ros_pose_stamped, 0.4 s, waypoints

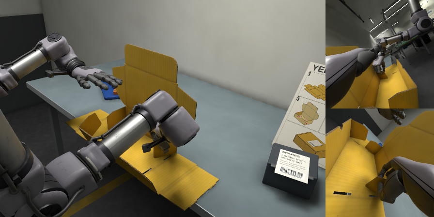R 504 -97 842, 27 16 -95, 38 88 26, 0, tips 14 37 107, 21 51 108, 5 46 61, -12 43 56, -28 40 51. L 430 110 939, -4 -61 -79, -8 79 -60, 30, tips 60 -101 75, 30 -140 101, 5 -152 103, -20 -144 98, -44 -120 88. Base. Camera 21 -539 1317, 66 59 -47, 68 -73 4
right_pose: {position: {x: 0.5043, y: -0.0971, z: 0.8416}, orientation: {x: 0.213, y: 0.964, z: 0.110, w: 0.118}}
right_gripper: {position: 0.0000}
right_thumb: {thumb_x: 0.0144, thumb_y: 0.0367, thumb_z: 0.1070}
right_index: {index_x: 0.0212, index_y: 0.0507, index_z: 0.1081}
right_middle: {middle_x: 0.0050, middle_y: 0.0462, middle_z: 0.0611}
right_ring: {ring_x: -0.0118, ring_y: 0.0430, ring_z: 0.0556}
right_little: {little_x: -0.0277, little_y: 0.0400, little_z: 0.0511}
left_pose: {position: {x: 0.4301, y: 0.1097, z: 0.9391}, orientation: {x: 0.032, y: -0.947, z: 0.319, w: 0.032}}
left_gripper: {position: 0.0298}
left_thumb: {thumb_x: 0.0598, thumb_y: -0.1015, thumb_z: 0.0750}
left_index: {index_x: 0.0299, index_y: -0.1401, index_z: 0.1010}
left_middle: {middle_x: 0.0050, middle_y: -0.1523, middle_z: 0.1031}
left_ring: {ring_x: -0.0200, ring_y: -0.1441, ring_z: 0.0979}
left_little: {little_x: -0.0438, little_y: -0.1201, little_z: 0.0881}
base: {forward: 0.0000, left: 0.0000, turn_left: 0.000}

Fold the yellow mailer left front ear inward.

right_pose: {position: {x: 0.4997, y: -0.0942, z: 0.8269}, orientation: {x: 0.209, y: 0.965, z: 0.111, w: 0.111}}
right_thumb: {thumb_x: 0.0181, thumb_y: 0.0535, thumb_z: 0.0994}
right_index: {index_x: 0.0203, index_y: 0.0364, index_z: 0.0987}
right_middle: {middle_x: 0.0050, middle_y: 0.0450, middle_z: 0.0630}
right_ring: {ring_x: -0.0116, ring_y: 0.0421, ring_z: 0.0562}
right_little: {little_x: -0.0275, little_y: 0.0401, little_z: 0.0510}
left_pose: {position: {x: 0.4232, y: 0.1096, z: 0.8797}, orientation: {x: 0.032, y: -0.947, z: 0.319, w: 0.033}}
left_gripper: {position: 0.0285}
left_thumb: {thumb_x: 0.0555, thumb_y: -0.1039, thumb_z: 0.0743}
left_index: {index_x: 0.0299, index_y: -0.1433, index_z: 0.0969}
left_middle: {middle_x: 0.0050, middle_y: -0.1531, middle_z: 0.1021}
left_ring: {ring_x: -0.0201, ring_y: -0.1443, ring_z: 0.0976}
left_little: {little_x: -0.0448, little_y: -0.1228, little_z: 0.0844}
